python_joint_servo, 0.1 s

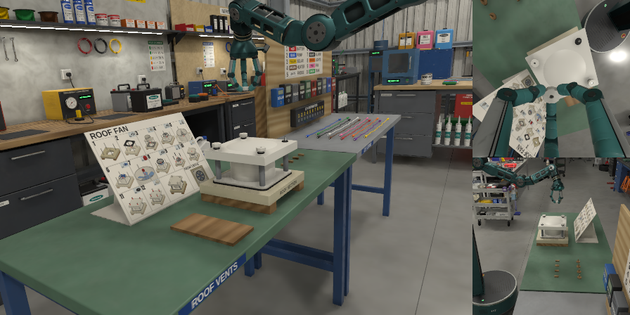R joints 23 60 58 -31 -91 -135, 612 -284 1157, 0 0 -100, -24 97 0, 23, tips 0 -19 150, 17 10 151, -17 10 151. Torso joints 804. Base. Camera 383 877 1233, 22 -94 -26, -98 -21 -6
arm.servo_j([0.396, 1.041, 1.015, -0.543, -1.593, -2.354])
arm.gripper.move(0.023)
arm.move_thumb(0.000, -0.019, 0.150)
arm.move_index(0.017, 0.010, 0.151)
arm.move_middle(-0.017, 0.010, 0.151)
torso.move(0.804)
base.move(0.000, 0.000, 0.000)

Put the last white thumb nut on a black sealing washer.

arm.servo_j([0.397, 1.041, 1.018, -0.543, -1.594, -2.355])
arm.gripper.move(0.008)
arm.move_thumb(0.000, 0.006, 0.136)
arm.move_index(-0.013, -0.009, 0.129)
arm.move_middle(0.014, -0.008, 0.129)
